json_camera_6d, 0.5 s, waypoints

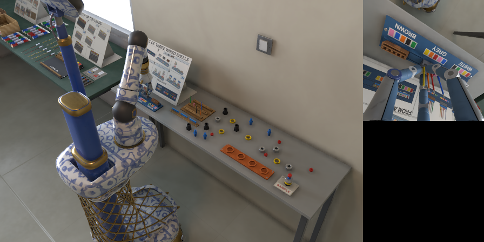R -210 -178 2133, 6 74 67, -71 -44 55, 11, tips 0 -14 146, 12 6 146, -12 7 146. Base. Camera 2099, -4 -75 -66
{"arm": {"position": [-0.210, -0.178, 2.133], "rotation": [-0.705, 0.506, -0.497, -0.707, -0.442, 0.552], "gripper": 0.011, "thumb": [0.000, -0.014, 0.146], "index": [0.012, 0.006, 0.146], "middle": [-0.012, 0.007, 0.146]}, "base": [0.000, 0.000, 0.000]}

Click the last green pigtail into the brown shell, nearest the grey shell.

{"arm": {"position": [-0.205, -0.218, 2.095], "rotation": [-0.708, 0.505, -0.494, -0.704, -0.445, 0.554], "gripper": 0.013, "thumb": [0.000, -0.014, 0.146], "index": [0.012, 0.007, 0.146], "middle": [-0.013, 0.007, 0.146]}, "base": [0.000, 0.000, 0.000]}
